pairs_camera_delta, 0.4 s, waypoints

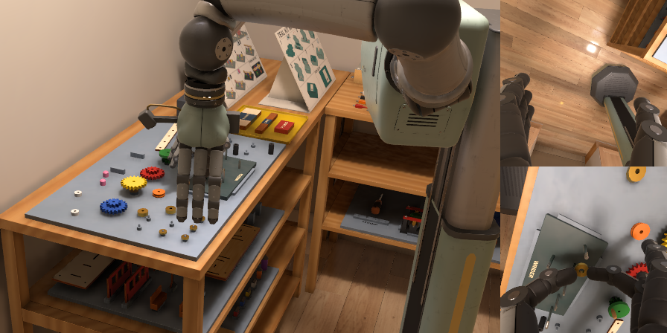R -120 -19 1657, -10 90 42, -98 0 -22, 10, tips 0 -17 129, 23 78 145, 0 11 131, -23 78 145. L -76 35 1026, -6 90 43, 1 -43 90, 126, tips 0 76 145, 23 -74 147, 0 -74 147, -23 -74 147. Base. Camera 806, 6 -90 -43

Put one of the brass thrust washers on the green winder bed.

R: position x=+12 y=+2 z=+49 rotation rx=+0.2 ry=+1.0 rz=+0.1 grip=-10 thumb thumb_x=+0 thumb_y=+6 thumb_z=-3 index index_x=+0 index_y=+0 index_z=+0 middle middle_x=+0 middle_y=-9 middle_z=-5 ring ring_x=+0 ring_y=+0 ring_z=+0 | L: position x=+0 y=+0 z=+1 rotation rx=-0.1 ry=+0.0 rz=+0.0 | base forward=+0 left=+0 turn_left=+0.0
